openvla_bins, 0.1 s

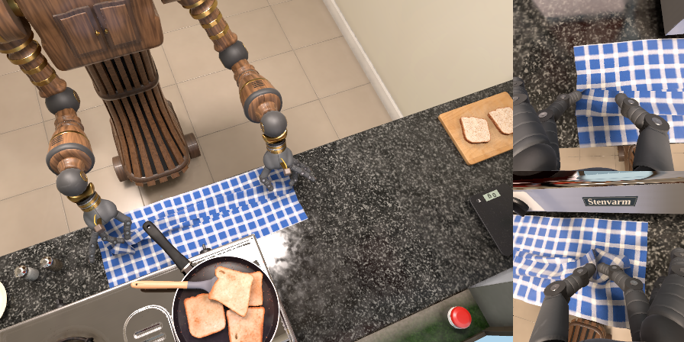R -403 201 1178, 38 73 57, -82 54 -15, 1, tips 0 -13 145, 23 100 131, 0 5 147, -23 96 135. L 80 43 1273, 13 76 63, -97 24 -9, 51, tips 0 35 145, 23 -102 129, 0 -33 147, -23 -102 129. Camera 1257, 7 -37 -93

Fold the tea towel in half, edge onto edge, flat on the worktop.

128 128 128 128 128 128 0 128 128 128 128 128 128 128 128 128 128 128 128 127 129 129 126 118 122 102 128 128 128 128 128 128 128 128 128 128 128 128
